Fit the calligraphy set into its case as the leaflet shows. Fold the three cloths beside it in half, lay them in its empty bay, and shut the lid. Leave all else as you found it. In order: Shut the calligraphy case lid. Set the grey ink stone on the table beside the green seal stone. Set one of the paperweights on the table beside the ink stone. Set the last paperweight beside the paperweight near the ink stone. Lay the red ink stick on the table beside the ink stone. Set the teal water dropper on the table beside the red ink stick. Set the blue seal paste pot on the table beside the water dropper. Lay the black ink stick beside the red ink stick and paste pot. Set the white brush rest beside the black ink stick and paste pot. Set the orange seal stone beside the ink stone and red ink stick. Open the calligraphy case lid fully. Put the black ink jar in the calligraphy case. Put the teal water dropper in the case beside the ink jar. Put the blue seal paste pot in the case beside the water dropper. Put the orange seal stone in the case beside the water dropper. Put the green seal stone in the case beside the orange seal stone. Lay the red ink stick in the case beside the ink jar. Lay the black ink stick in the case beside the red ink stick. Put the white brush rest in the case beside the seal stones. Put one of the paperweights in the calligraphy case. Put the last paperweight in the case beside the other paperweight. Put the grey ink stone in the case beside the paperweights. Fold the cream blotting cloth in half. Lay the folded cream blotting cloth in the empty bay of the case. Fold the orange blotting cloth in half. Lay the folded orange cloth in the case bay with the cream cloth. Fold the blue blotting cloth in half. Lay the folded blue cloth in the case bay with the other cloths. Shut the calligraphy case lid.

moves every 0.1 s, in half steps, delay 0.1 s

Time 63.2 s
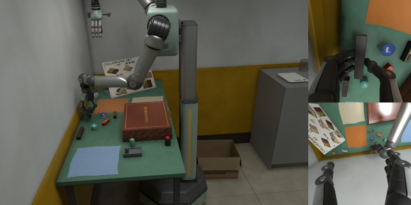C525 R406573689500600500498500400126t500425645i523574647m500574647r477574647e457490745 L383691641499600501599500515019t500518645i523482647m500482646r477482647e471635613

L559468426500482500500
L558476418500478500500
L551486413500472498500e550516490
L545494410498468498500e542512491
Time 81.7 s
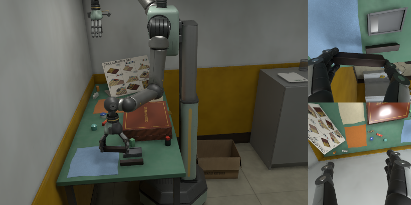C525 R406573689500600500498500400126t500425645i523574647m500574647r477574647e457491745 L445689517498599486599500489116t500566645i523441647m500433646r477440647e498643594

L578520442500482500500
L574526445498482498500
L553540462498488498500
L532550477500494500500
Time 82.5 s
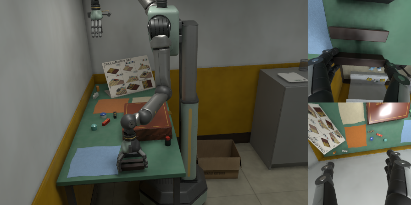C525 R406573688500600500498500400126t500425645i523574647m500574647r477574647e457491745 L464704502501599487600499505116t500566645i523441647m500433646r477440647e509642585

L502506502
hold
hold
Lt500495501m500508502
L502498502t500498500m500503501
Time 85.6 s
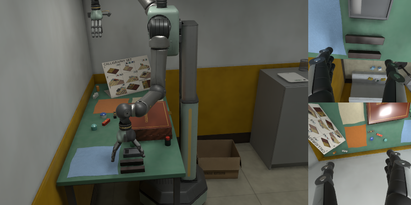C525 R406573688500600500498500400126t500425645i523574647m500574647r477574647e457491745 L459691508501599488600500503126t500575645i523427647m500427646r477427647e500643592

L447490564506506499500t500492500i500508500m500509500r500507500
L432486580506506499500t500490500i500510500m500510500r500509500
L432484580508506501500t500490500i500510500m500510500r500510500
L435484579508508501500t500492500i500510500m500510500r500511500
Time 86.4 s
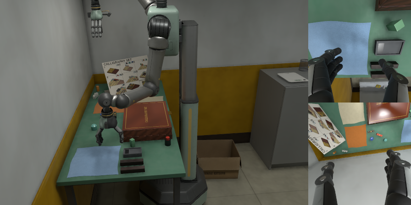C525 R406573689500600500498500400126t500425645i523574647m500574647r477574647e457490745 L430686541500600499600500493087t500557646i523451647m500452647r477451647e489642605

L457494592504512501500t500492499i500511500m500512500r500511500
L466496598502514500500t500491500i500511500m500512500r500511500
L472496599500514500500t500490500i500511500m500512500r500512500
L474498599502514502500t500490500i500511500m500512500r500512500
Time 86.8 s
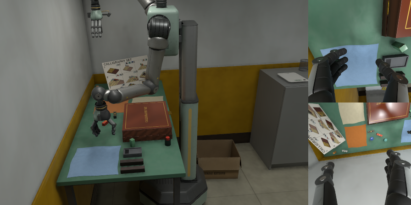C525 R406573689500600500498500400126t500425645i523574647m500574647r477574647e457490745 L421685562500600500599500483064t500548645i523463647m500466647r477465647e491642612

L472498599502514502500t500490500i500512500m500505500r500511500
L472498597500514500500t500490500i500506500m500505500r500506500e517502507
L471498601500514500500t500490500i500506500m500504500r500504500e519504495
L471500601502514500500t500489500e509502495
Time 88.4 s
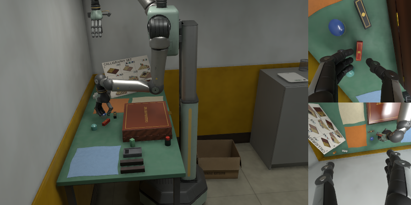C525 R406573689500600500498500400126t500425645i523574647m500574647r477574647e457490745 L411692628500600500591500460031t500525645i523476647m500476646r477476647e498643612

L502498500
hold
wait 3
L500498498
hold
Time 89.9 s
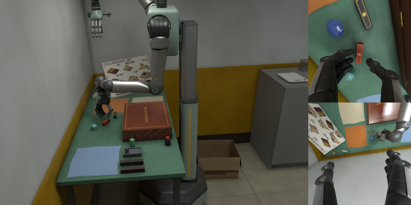C525 R406573689500600500498500400126t500425645i523574647m500574647r477574647e457490745 L411696628500600500591500460031t500525645i523476647m500476646r477476647e498643610

L500536500
L502528500
L504518501
L502510500
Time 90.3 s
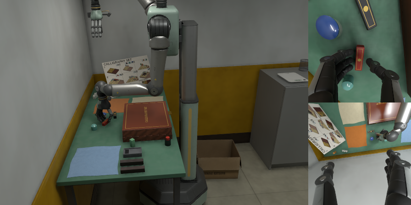C525 R406573689500600500498500400126t500425645i523574647m500574647r477574647e457490745 L411704628500600500591500460031t500525645i523476647m500476646r477476647e496643606

L502506500
L502502500
hold
hold
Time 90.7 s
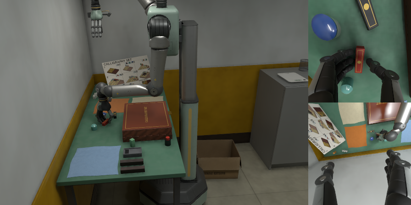C525 R406573689500600500498500400126t500425645i523574647m500574647r477574647e457490745 L411706628500600500591500460031t500525645i523476647m500476646r477476647e496643605

hold
Lt500497500i500504500m500503500r500504500
Lt500495500i500505500m500504500r500505500
Lt500495500i500505500m500504500r500505500
Lt500495500i500505500m500504500r500505500
Lt500495500i500505500m500504500r500505500
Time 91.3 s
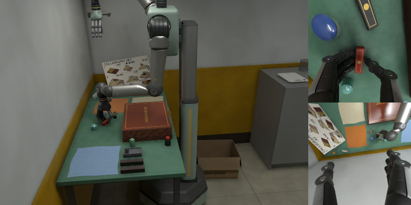C525 R406573689500600500498500400126t500425645i523574647m500574647r477574647e457490745 L411706628500600500591500460024t500521645i523481647m500480646r477481647e496643605

Lt500495500i500505500m500504500r500505500
Lt500499500i500505500m500504500r500505500
Li500500499m500504501r500500499
Lt500500499i500500499m500505500r500500499
Lt500494498i500504499m500501499r500503499
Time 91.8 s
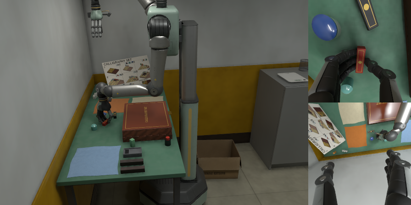C525 R406573689500600500498500400126t500425645i523574647m500574647r477574647e457490745 L411706628500600500591500460017t500520645i523484647m500485647r477484647e496643605

Lt500487495i500508498m500504497r500508498
Lt500480492i500511497m500508496r500511497
Lt500480491i500511496m500509496r500511496
Lt500481492m500509497
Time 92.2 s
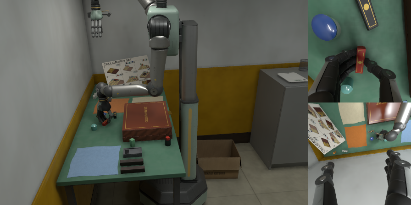C525 R406573689500600500498500400126t500425645i523574647m500574647r477574647e457490745 L411706628500600500591500460015t500518645i523486647m500485646r477485647e496643605

Lr500511496
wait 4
Le504500499
hold
L502500498e505500497
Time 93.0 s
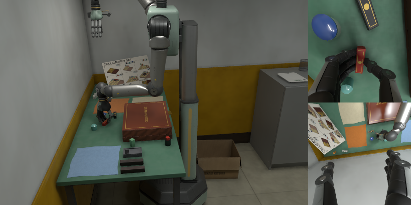C525 R406573689500600500498500400126t500425645i523574647m500574647r477574647e457490745 L411706628500600500591500460015t500518645i523486647m500485646r477485647e497643605

Le503502494
hold
hold
hold
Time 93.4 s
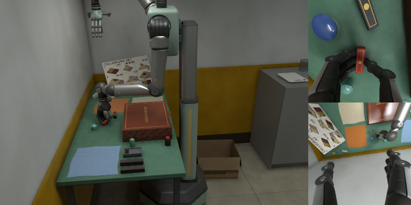C525 R406573689500600500498500400126t500425645i523574647m500574647r477574647e457491745 L411706628500600500591500460015t500518645i523486647m500485646r477485647e498643604

L502490498
L502478498e493498493
L500466500e490498488
L504452501e490500486
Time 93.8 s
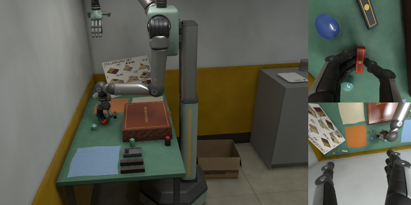C525 R406573689500600500498500400126t500425645i523574647m500574647r477574647e457490745 L410704628500600500591500460015t500518645i523486647m500485646r477485647e498643604

L504438499
L504430490498496500500
L508434475498488500500
L514448454500478498500
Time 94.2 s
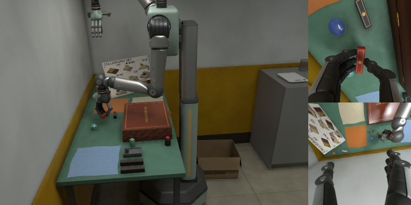C525 R406573689500600500498500400126t500425645i523574647m500574647r477574647e457491745 L411690627499600500592501461015t500518645i523486647m500485646r477485647e497643600

L520462436500470498500
L524474427500466500500
L525480423500464500500
L526482427498464500500
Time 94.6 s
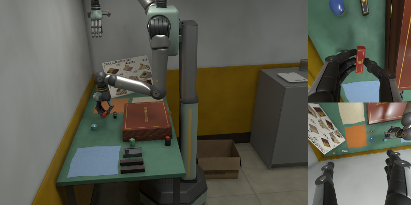C525 R406573689500600500498500400126t500425645i523574647m500574647r477574647e457491745 L415683613500600501599500484015t500518645i523486647m500485646r477485647e501643594

L529488434498464500500
L532494440500464500500t500482493i500512496r500512496
L535496445500464500500
L539498448498464500500
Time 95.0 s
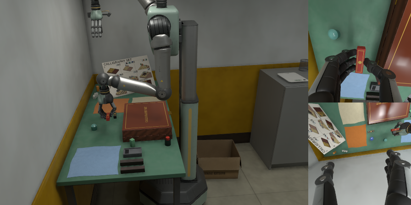C525 R406573689500600500498500400126t500425645i523574647m500574647r477574647e457491745 L422681598500600501599500511015t500518645i523486647m500485646r477485647e508643590

L539498448498464498500
L537498447500466498500
L537498447500466500500
L539498448498464500500
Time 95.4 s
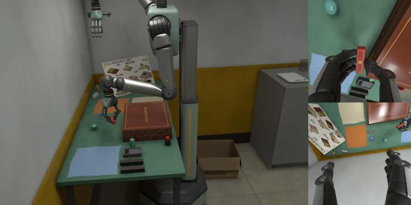C525 R406573689500600500498500400126t500425645i523574647m500574647r477574647e457491745 L430681587500600501593500538015t500518645i523486647m500486646r477486647e516642587

L539500448498464500500
L537498447498464500500
L537498447500464500500
L539498448500464500500
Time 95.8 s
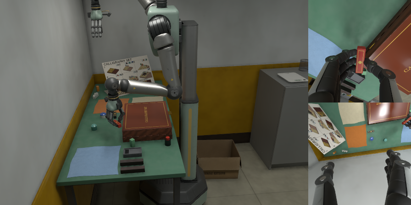C525 R406573689500600500498500400126t500425645i523574647m500574647r477574647e457491745 L438681575500600500579500562015t500518645i523486647m500486646r477486647e523640586

L539500450498464500500
L537498447498464500500
L537498447498464500500
L537498449500466500500
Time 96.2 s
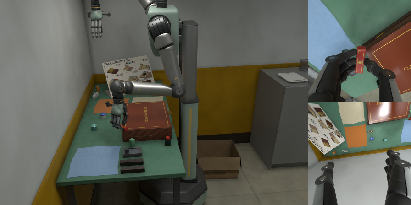C525 R406573689500600500498500400126t500425645i523574647m500574647r477574647e457491745 L446681563500600500559500581015t500518645i523486647m500486646r477486647e528639587

L539500448500464500500
L541500448498464498500
L550502451498466498500e519494497
L562504455498468500500e525494510
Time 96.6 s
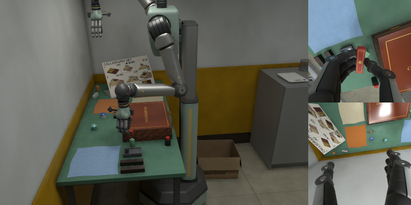C525 R406573689500600500498500400126t500425645i523574647m500574647r477574647e457491745 L455681552500600500535500594015t500518645i523486647m500486646r477486647e531639588

L579510460498470500500e530494529
L593514464500472500500e529494543
L597514467500472500500
L595518467498474500500
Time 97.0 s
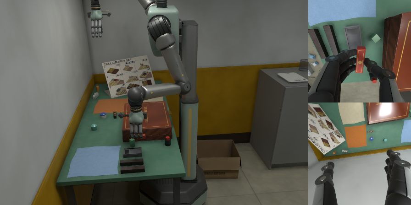C525 R406573689500600500498500400126t500425645i523574647m500574647r477574647e457491745 L475684542500600501510499600015t500518645i523486647m500486646r477486647e537638598

L584530469498476500500
L567542476498480498500
L541560486498488498500e456512533
L517574495e434516532
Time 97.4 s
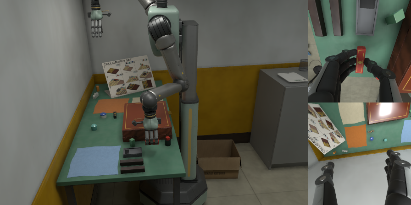C525 R406573689500600500498500400126t500425645i523574647m500574647r477574647e457491745 L489694537500600500495500600015t500518645i523486647m500486646r477486647e532639608

L504564501t500482493i500512495m500507498r500512495
L500544502
L500530500
L500518500
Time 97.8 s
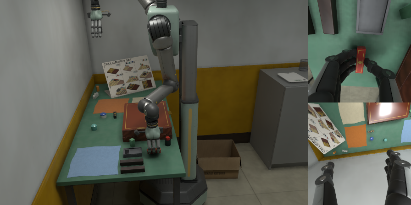C525 R406573689500600500498500400126t500425645i523574647m500574647r477574647e457491745 L490704537500600500495500600015t500518645i523486647m500486646r477486647e521641613

L502510502
hold
hold
hold
hold
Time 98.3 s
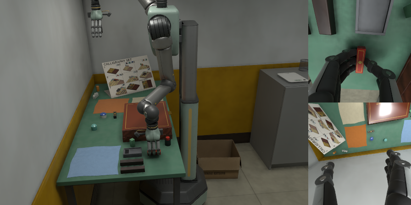C525 R406573689500600500498500400126t500425645i523574647m500574647r477574647e457490745 L490706537500600500495500600015t500518645i523486647m500486646r477486647e516642615

Lt500486495i500509496m500506498r500509496
Lt500495499i500503499m500502500r500503499
Lt500501500i500499500m500499500r500499500
hold
Li500499500m500499500r500499500
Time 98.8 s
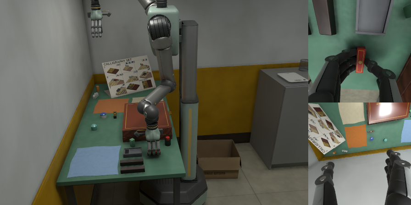C525 R406573689500600500498500400126t500425645i523574647m500574647r477574647e457490745 L490706537500600500495500600017t500519646i523485647m500485647r477485647e516642614

Lt500500499i500499500m500499500r500499500
Lt500503500i500497500m500497500r500497500
Lt500505500i500494500m500495500r500494500
L502498500t500505500m500495500
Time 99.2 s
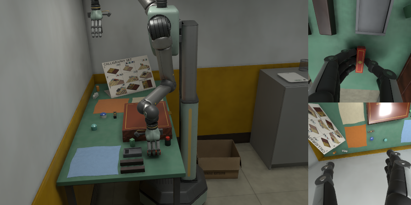C525 R406573689500600500498500400126t500425645i523574647m500574647r477574647e457490745 L490706537500600500495500600020t500521645i523483647m500483647r477483647e516642614

Lt500502500
hold
Lt500499500
hold
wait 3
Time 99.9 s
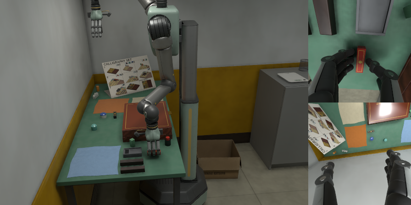C525 R406573689500600500498500400126t500425645i523574647m500574647r477574647e457490745 L490706537500600500495500600028t500524645i523478647m500478647r477478647e517642614

L502500502
hold
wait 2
L502486500
L502470500e549496472
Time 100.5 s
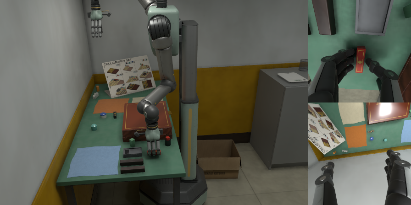C525 R406573689500600500498500400126t500425645i523574647m500574647r477574647e457490745 L490706537500600500495500600028t500524645i523478647m500478647r477478647e516642615

L502456498e569492463
L498446500
L477438504502504500500
L460440508502506500500
